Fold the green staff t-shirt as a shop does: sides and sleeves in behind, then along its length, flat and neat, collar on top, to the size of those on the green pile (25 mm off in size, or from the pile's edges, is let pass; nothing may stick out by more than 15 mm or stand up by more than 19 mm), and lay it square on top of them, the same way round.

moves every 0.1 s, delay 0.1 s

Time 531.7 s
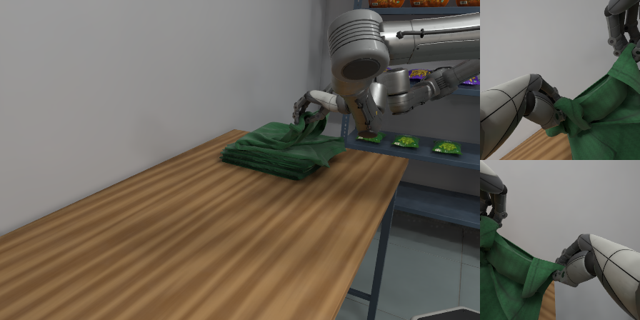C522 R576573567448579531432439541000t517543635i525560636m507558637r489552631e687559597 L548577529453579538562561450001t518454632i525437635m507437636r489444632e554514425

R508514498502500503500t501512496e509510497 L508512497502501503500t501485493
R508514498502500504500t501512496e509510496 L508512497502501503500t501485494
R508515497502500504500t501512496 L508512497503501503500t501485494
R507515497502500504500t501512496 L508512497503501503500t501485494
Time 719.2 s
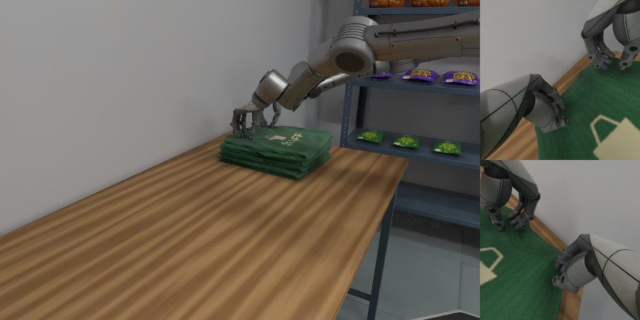C522 R526599597492600503406492532013t516536634i525565636m507566635r489566632e642533582 L505599564494600506573508432013t516464635i525435635m507435635r488434631e567516471

R501502499t500499500
Lt500501499
L502502498
Ri500501499
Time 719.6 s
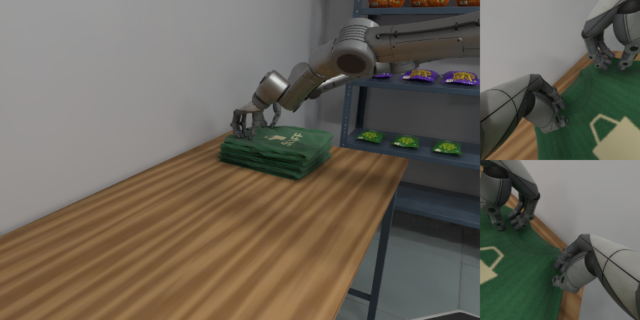C522 R526599597492600503406491532013t516536634i525565636m507566635r489566632e641533582 L505599564494600506573509432013t516464634i525435635m507434635r488434631e568517471

hold
Lt500498500i500502500m500501500r500503500
Lt500492498i500505498m500502499r500506500
Rt500499501i500500501 Lt501486496i499508497m500504498
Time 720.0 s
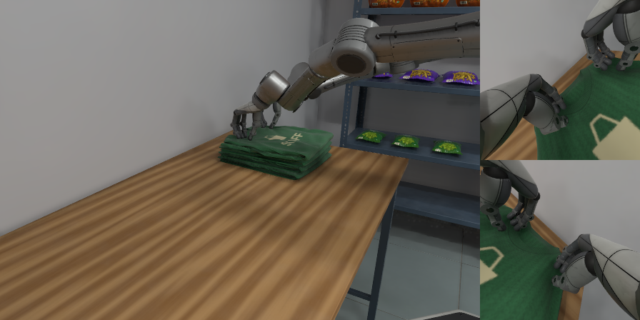C522 R526599597492600503406491532014t516536634i525566635m507566635r489566632e641533582 L505599564494600506573509432012t516464633i525436635m507435635r488435631e568517471

Rt500503499i500501500m500499499r500497500 Lt501488497i499506498m500503499
Rt501508498i499498499m500498499r500495500 Lt500495499i500502500
Rt501509497i499497499m500497499 Lt499500500r500501500
Rt500508498 Lt499502501i500499501m500500501r500502500
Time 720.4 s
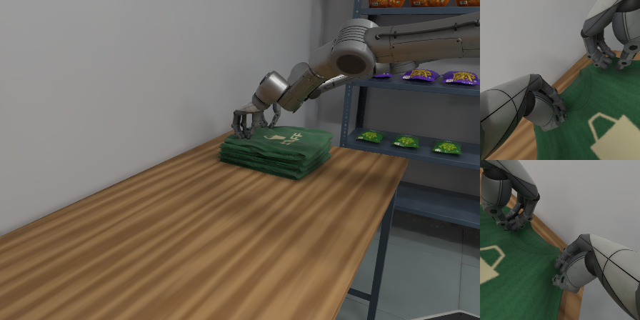C522 R526599597492600503406491532010t517539633i524565634m507564634r489562632e641533582 L505600564494600506573509432000t518454631i524441634m507438634r488440631e568518471

Rt500507498i500497499m500498500 Lt499504502i500499501
Rt500504499i500498500 Lt499505502i500498501
Rt499501500i500499500 Lr500502500
Rt499498501i500501501m500501501r500499500 Lt499504501
Rt499498501 Lt499504501
Rt499497501i501502501r500499500 Lm500500501
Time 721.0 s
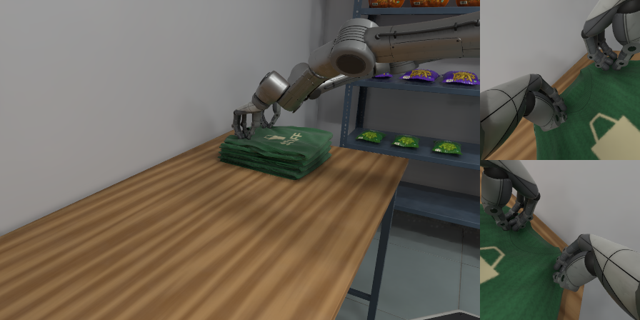C522 R526599597492600503406491532005t517542633i524563635m507563635r489560632e642533582 L505600564494600506573509432002t517457633i524439635m507438634r488443631e568517471

Rt499498501r500499500
R501499499t499497501 L503498497t499504501i500499500r500499500
R501495499t499496501m500501500r500503500e496494498 L503495497t499506501i501497500m500498500r500496500
R502489498500500499500t499493501i500503500m500504500r500507500e496489500 L502489497499499499500t499507502i501495501m500496501r500491500
R502483499499501498500t499493501r500507500e496489499 L502483497t499506501i500495501m500495500r500491500
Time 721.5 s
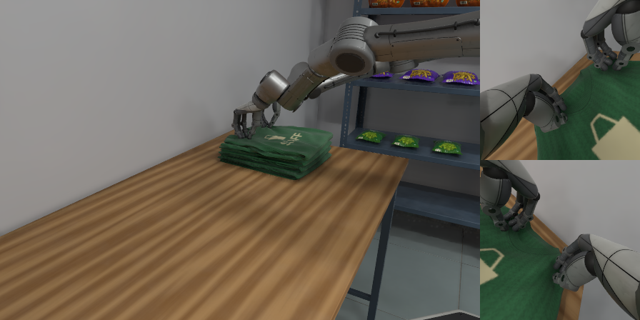C522 R526598597492600503406491532007t517540633i525564635m507563635r489561631e641532582 L505599564494600506573508432007t517461633i525438635m507437635r488440631e567517471

R503479498499501497500t499494500m500503500r500505500e495489498 L503479496499498498500t499505501i500496501r500493500
R504477498499502497500t499496500i500502500m500503500r500504500e495487499 L504478494498498497500t499504500i500497500m500496500r500496500
R506479498499502496500i500503500m500503500r500503500 L504478493497498497500t500502500m500498500
R508481498499502496500t499497500i500504500m500504500r500504500 L505481490497498497500t499504500i500496500m500496500r500496500
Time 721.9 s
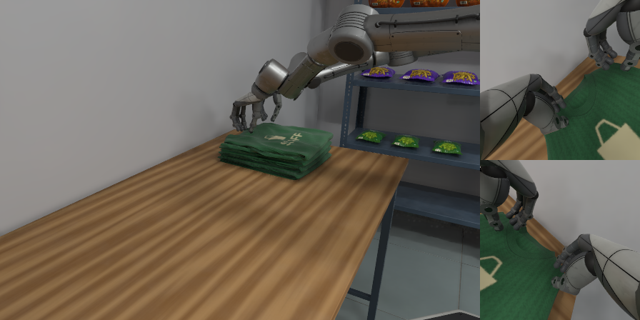C522 R527590597496600502406496535019t516533634i525568635m507568635r489569631e641527584 L505591563497600503575504434018t516467634i525432636m507432635r488432631e566510471

R509482497498502496500t499497500r500503500e497494499 L505481486497498497500t500502500i500498500m500498500r500498500e497483496
R511484496498502495500t499495500i500504500m500504500r500504500e498489501 L506483482496498496500t499505500i500495500m500495500r500495500e495482494
R513485496498502494500t499497500 L506483481496498496500t500502500i500498500m500498500r500498500e496484492
R515485496498502494500t499495500i500505500m500505500r500505500 L507486479496498495500t499505500i500495500m500495500r500495500e496486490
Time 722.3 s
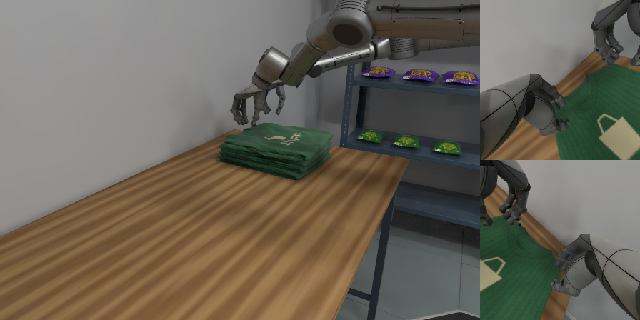C522 R531584596502600499407502537028t515529634i525572635m507572635r489573631e643522586 L507584558502600498577498436027t515471634i525428636m507428635r488427631e564501468

R515485496498503495500t500498500i500503500m500503500r500503500 L507485479496497495500t500502500i500498500m500498500r500498500
R516487496498503495500t499495500i500505500m500505500r500505500 L508486479496497495500t499505500i500495500m500496500r500496500
R515488495497503494500t500497500i500502500m500502500r500502500 L508487480496497495500t500502500i500498500m500499500r500499500
R515489496497502494500t499495500i500505500m500505500r500505500 L507488480496498495500t499504500i500496500m500496500r500496500
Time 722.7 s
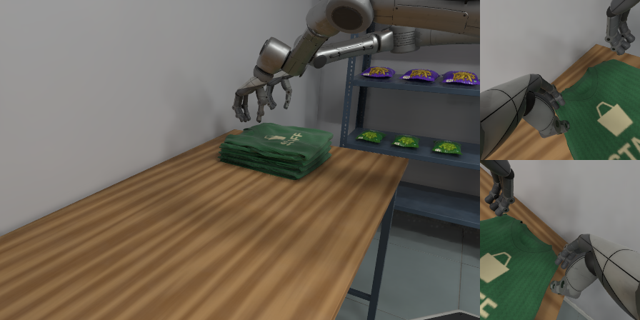C522 R537579595509599496409510541037t514524634i525578635m507578635r489578632e645517589 L510579550509599494579489440035t514475634i525424636m507424635r488423631e562493462

R515490495498502494500t500498500i500502500m500502500r500502500 L508489481496498495500t500502500i500499500m500498500r500498500
R516490495498503494500t499495500i500505500m500505500r500505500 L508489482496497495500t499505500i500496500m500495500r500495500
R516489494497503494500t500497500i500502500m500502500r500502500 L509490482496497495500t500502500i500498500m500498500r500498500
R516489494497503494500t499495500i500505500m500505500r500505500 L510491481496497495500t499504500i500495500m500496500r500496500
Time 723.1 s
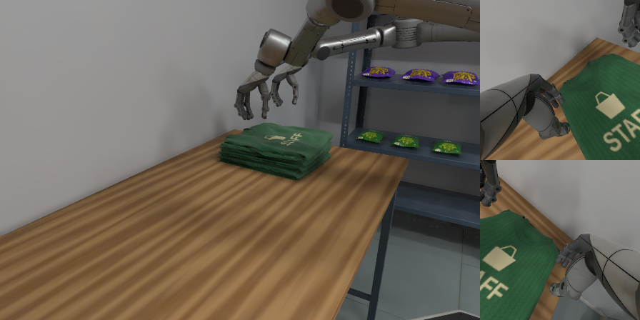C522 R544575593517598492412519544046t514520634i525582635m507582635r489583632e647513591 L513575542516598489580481443042t514479634i525420636m507420635r488419631e560487457

R517491494497503494500t500498500i500502500m500502500r500502500 L510491481497497495500t500501500i500498500m500499500r500499500
R518492493497503494500t499495500i500505500m500505500r500505500 L511491481497497495500t499504500i500496500m500496500r500496500
R518493493497503495500t500498500i500502500m500502500r500502500 L510492481496497495500t500502500i500499500m500498500r500498500e499493495
R516494494497503495500t499495500i500505500m500505500r500505500 L510494483496497495500t499505500i500496500m500495500r500495500
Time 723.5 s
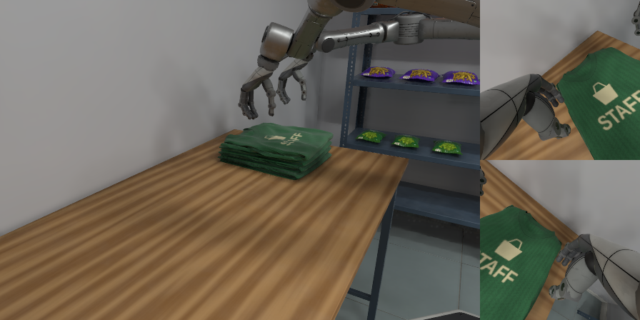C522 R551571590524596487416528546055t513515634i525586635m507587635r489587632e650510593 L518571535523596485581473448049t513482634i525416636m507416635r488416631e559482451

R514495495498502496500t500498500i500502500m500502500r500502500 L508495487497498496500t500502500i500499500m500498500r500498500
R510497495498501496500t499495500i500505500m500505500r500504500 L507497490498498497500t499504500i500496500m500496500r500496500
R506497497t499495500i500505500m500504500r500504500 L504498493499499498500t499506500i500493500m500494500r500494500
Ri500504500m500504500 Lt499507500i500493500m500493500r500493500
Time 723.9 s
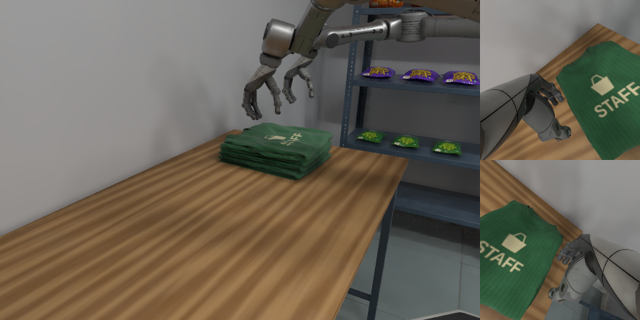C522 R556570589529594483419534548064t512511634i525591635m507591635r489591632e652508595 L521570530529594483581467452057t513486634i525413636m507412635r488412631e559478449

L501499498i500495500
hold
hold
hold
R505499499501501501500 L503499496
